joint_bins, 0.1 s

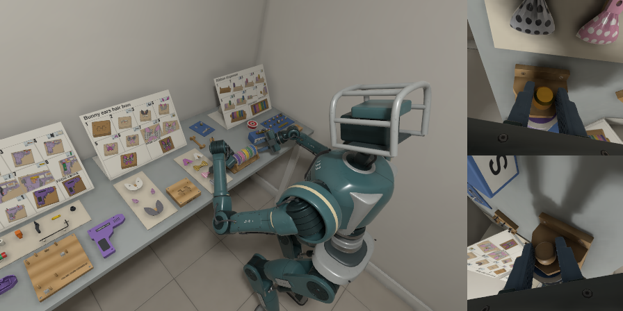R joints 18 36 -20 112 -122 59 104, 512 -147 47, 57 60 -57, -71 -1 -71, 28. L joints 43 17 -32 92 -120 92 130, 516 50 48, 12 -53 -84, 99 0 14, 29. Torso joints 326. Base. Camera -55 721 894, 47 -58 -67, -70 -70 11

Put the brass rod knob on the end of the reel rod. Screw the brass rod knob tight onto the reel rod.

145 127 124 119 139 157 144 41 119 134 127 145 117 114 124 45 128 128 128 128
